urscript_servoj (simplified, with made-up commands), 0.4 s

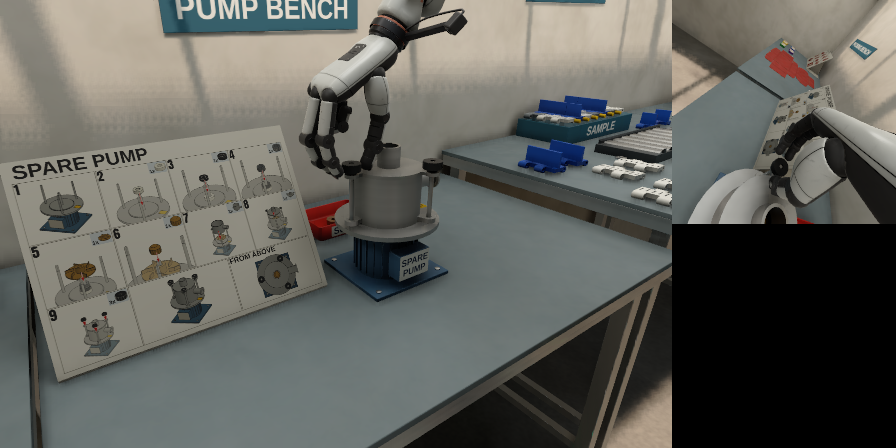R joints -4 26 93 27 60 -105, 661 168 225, 0 -1 -100, 38 92 -1, 38, tips 21 37 176, 34 96 178, 9 97 178, -14 57 94, -30 55 85. Torso joints 542. Base. Camera 215 708 426, 61 -68 -41, -75 -66 -1
servoj([-0.0687, 0.4547, 1.6219, 0.4673, 1.0470, -1.8257])
rq_move(183)
set_thumb([0.021, 0.037, 0.176])
set_index([0.034, 0.096, 0.178])
set_middle([0.009, 0.097, 0.178])
set_ring([-0.014, 0.057, 0.094])
set_little([-0.030, 0.055, 0.085])
set_torso([0.542])
set_base([0.000, 0.000, 0.0000])

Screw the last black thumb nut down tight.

servoj([-0.0637, 0.4601, 1.6168, 0.4698, 1.0623, -1.8364])
rq_move(210)
set_thumb([0.021, 0.046, 0.176])
set_index([0.034, 0.086, 0.178])
set_middle([0.009, 0.086, 0.177])
set_base([0.000, 0.000, 0.0001])
